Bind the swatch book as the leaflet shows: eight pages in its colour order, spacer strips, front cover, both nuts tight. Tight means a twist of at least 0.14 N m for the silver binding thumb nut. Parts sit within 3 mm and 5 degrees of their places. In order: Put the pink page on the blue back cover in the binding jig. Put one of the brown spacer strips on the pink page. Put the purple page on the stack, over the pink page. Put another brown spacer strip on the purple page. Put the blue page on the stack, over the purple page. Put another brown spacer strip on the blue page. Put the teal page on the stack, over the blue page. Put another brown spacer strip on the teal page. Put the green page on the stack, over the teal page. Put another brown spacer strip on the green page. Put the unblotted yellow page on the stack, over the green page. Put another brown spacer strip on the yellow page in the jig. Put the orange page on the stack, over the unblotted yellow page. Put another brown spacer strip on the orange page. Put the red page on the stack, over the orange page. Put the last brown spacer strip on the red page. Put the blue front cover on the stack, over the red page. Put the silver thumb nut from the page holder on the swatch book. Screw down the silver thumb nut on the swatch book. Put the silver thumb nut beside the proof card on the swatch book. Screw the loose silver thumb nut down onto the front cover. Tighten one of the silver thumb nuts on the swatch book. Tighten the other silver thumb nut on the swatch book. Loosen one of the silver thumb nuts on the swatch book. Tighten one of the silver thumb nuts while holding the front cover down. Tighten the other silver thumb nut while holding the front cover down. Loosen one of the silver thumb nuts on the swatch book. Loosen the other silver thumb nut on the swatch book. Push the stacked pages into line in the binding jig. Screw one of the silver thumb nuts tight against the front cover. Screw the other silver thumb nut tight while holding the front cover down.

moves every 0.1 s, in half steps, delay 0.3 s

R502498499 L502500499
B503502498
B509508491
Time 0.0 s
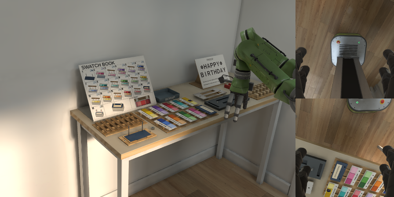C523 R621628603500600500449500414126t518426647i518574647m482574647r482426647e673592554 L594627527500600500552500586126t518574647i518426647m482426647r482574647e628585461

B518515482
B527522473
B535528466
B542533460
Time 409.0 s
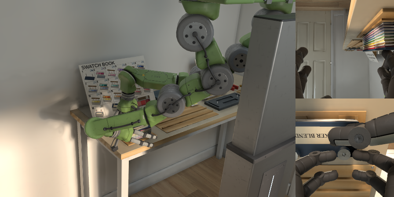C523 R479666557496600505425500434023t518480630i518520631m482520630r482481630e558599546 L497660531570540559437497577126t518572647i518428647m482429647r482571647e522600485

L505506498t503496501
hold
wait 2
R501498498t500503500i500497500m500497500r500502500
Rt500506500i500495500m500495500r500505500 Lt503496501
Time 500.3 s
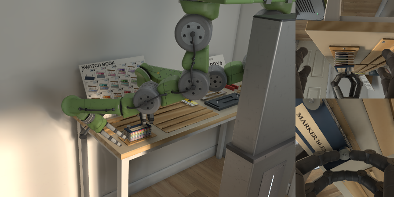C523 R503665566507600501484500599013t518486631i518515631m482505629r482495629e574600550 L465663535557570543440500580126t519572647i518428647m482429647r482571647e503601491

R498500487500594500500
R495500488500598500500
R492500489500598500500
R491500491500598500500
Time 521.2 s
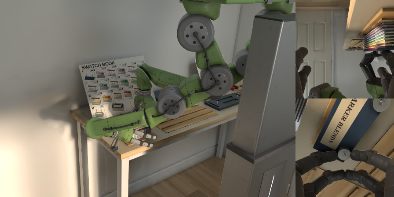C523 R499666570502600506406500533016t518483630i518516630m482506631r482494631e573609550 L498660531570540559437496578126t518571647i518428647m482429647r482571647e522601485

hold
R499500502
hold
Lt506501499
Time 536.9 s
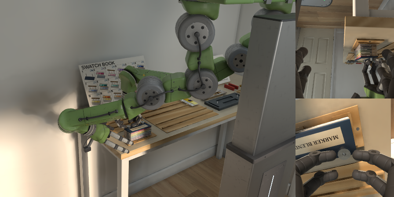C523 R480666558497600506409499459024t518480630i518520631m482520630r482481631e559600546 L471660517564559549439500579126t518572647i518428647m482429647r482571647e503594484

L506502548496498507500
L507500533
L505500516
hold
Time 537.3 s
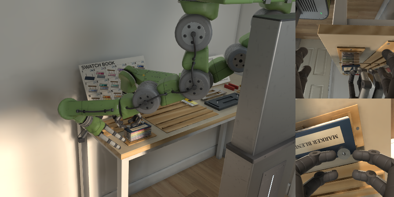C523 R480666558497600506409500459024t518480630i518520631m482520630r482481631e559600546 L465663530558569543440501580126t518572647i518428647m482429647r482571647e502600490

L502498501
hold
hold
R504486500
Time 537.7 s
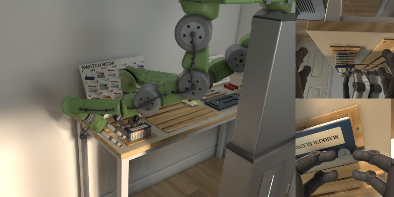C523 R480666558497600506409500459024t518480630i518520631m482520630r482481631e559600546 L465663535557570543440500580126t518572647i518428647m482429647r482571647e503601491

R503472499t500497500i500503500m500503500r500497500
R503456499t500491501i500508500m500509500r500491500
R508444502t500487502i500514502m500514502r500486502
R530440511499494497500t500486507i500516509m500516509r500483509
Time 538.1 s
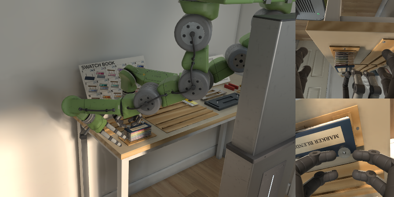C523 R480664558497600506409499459024t518480630i518520631m482520630r482481631e559600546 L465663535557570543439500580126t518572647i518428647m482429647r482571647e503601491

R559444522499486497500t500483514i500518515m500518515r500482515
R581462531498480499500t500485513r500487512
R594478536497478496500i500510507m500510507r500490507
R598486538498476495500
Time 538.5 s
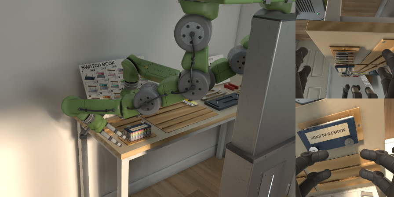C523 R484652559497600506410500456054t518465635i518535636m482535636r482465637e561600547 L465664535557570543439500580126t518572647i518428647m482429647r482571647e503601491

R596486537497476496500t500498500
R596488537496476495500t500499500
R596488537498476495500
R594488536498476495500
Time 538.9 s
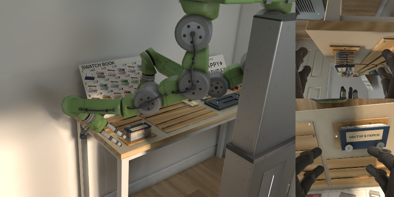C523 R503647567496600503419499442078t518453647i518547646m482548646r482452646e576606549 L465663535557570543439500580126t518572647i518428647m482429647r482571647e503601491

R592488535498476495500
R581488531498480495500
R566490525498484495500
R549494519500488496500
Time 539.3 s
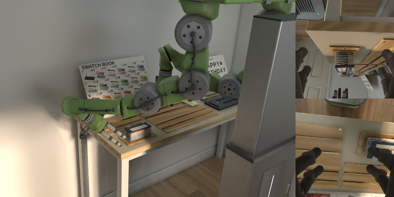C523 R523644575497600501431499428080t518452647i518548646m482548646r482452646e591608549 L465663535557570543439500580126t518572647i518428647m482429647r482571647e503601491

R532498512499492497500
R518498505499496497500
R508500502501498498500
R503500499
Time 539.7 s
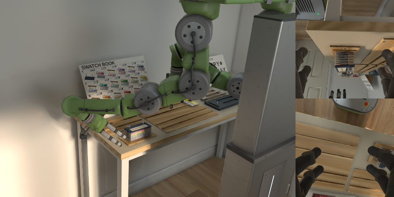C523 R536642580499600500439499421080t518452647i518548646m482548646r482452646e601606548 L465663535557570543439500580126t518572647i518428647m482429647r482571647e503601491

hold
hold
hold
R504500500
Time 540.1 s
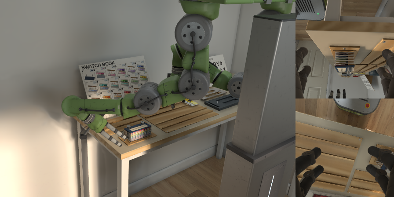C523 R537642581500600500440500420080t518452647i518548646m482548646r482452646e602605548 L465663535557570543439500580126t518572647i518428647m482429647r482571647e503601491

R505500498
hold
R503498499
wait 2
L499488493
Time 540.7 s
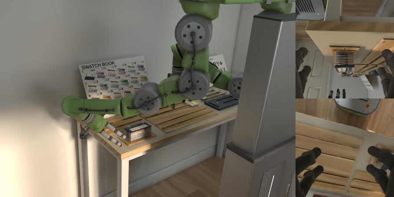C523 R537642580500600500440500420080t518452647i518548646m482548646r482452646e602606548 L465663535557570543439500580126t518572647i518428647m482429647r482571647e503601491

L496478482
L491466470
L487456459
L485450456
L486452459
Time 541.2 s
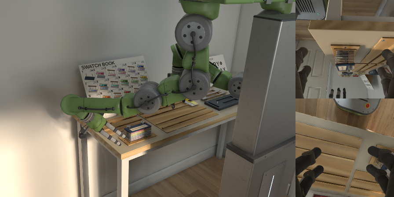C523 R537642580500600500440500420080t518452647i518548646m482548646r482452646e602605548 L464661533556570543439500580126t518572647i518428647m482429647r482571647e503600490

L490464468
L494474477
hold
hold
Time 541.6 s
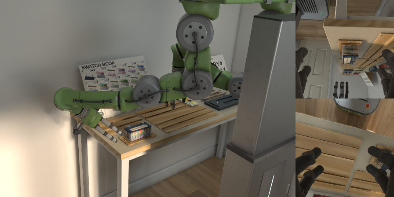C523 R537642580500600500440500420080t518452647i518548646m482548646r482452646e602605548 L461652524556571543439500579126t518572647i518428647m482429647r482571647e501592488

hold
L503498499
hold
hold
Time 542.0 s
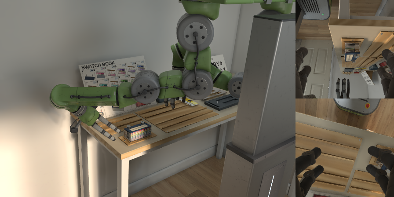C523 R537642580500600500440500420080t518452647i518548646m482548646r482452646e602605548 L460648521556570543439500579126t518572647i518428647m482429647r482571647e500589487

hold
hold
hold
hold
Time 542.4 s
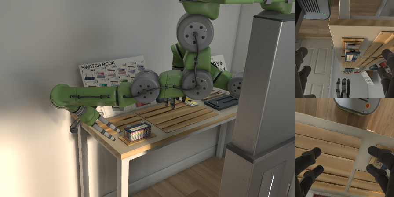C523 R537642580500600500440500420080t518452647i518548646m482548646r482452646e602605548 L460648521557570543439500580126t518572647i518428647m482429647r482571647e500589487

hold
hold
hold
hold
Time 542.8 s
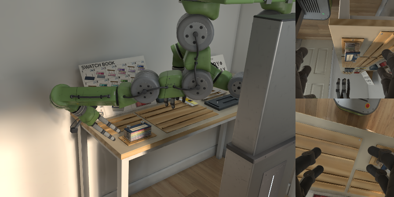C523 R537642580500600500440500420080t518452647i518548646m482548646r482452646e602605548 L460648521557570543439500580126t518572647i518428647m482429647r482571647e500589487

done
